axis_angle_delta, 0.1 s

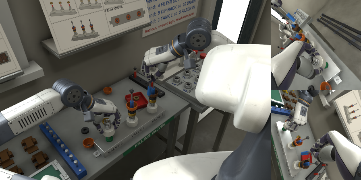R 533 48 1053, 24 6 -97, 20 97 11, 0, tips 15 41 124, 24 51 125, 6 53 125, -10 42 60, -21 40 54. L 457 210 899, -1 0 -100, -48 88 0, 36, tips 15 -21 124, 24 -71 125, 6 -72 125, -11 -43 56, -22 -42 51. Base. Camera -88 152 1484, 79 -6 -61, -8 -100 0

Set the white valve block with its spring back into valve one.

right thumb: 0.1 0.4 -0.1; index: -0.1 -0.2 -0.1; middle: 0.0 -0.2 -0.1; ring: 0.0 0.0 -0.1; little: 0.0 0.0 0.0
left position: 0.0 0.0 -2.4; rotation: -0.11 -0.96 0.25 0.1; gripper: 2.1; thumb: 0.1 -1.3 -0.2; index: -0.1 0.6 -0.1; middle: 0.0 0.6 -0.2; ring: 0.0 0.0 0.0; little: 0.1 0.1 0.0
base: 0.0 0.0 0.0
